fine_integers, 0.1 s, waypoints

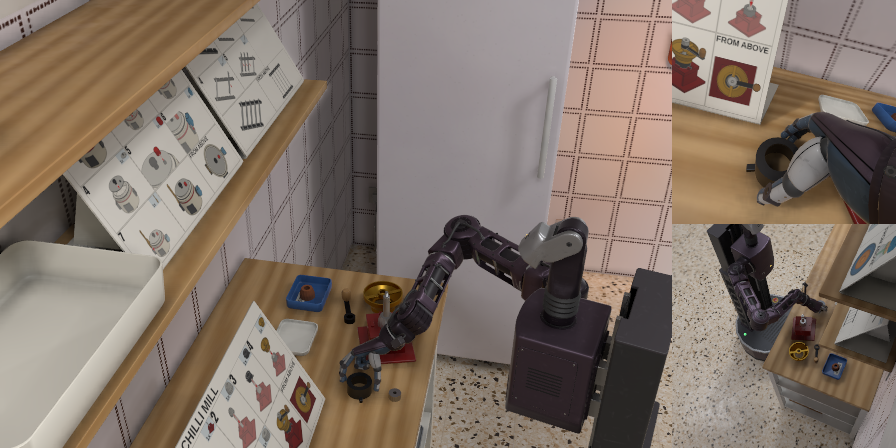R 459 40 26, -3 47 -88, 100 6 0, 69, tips 12 -2 105, 20 80 105, 6 80 105, -8 34 56, -18 33 50. Base. Camera -122 1212 1281, 40 -75 -53, -89 -46 -3
45899,4024,2590,-18851,-19965,-4671,6909,1239,-166,10471,1983,7994,10529,587,8013,10502,-836,3351,5565,-1809,3285,4973,0,0,0

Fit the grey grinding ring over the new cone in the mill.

45968,4003,2681,-18817,-20069,-4615,6003,1239,229,10471,1983,7502,10529,489,7518,10502,-838,3355,5579,-1753,3285,4914,31,-20,1
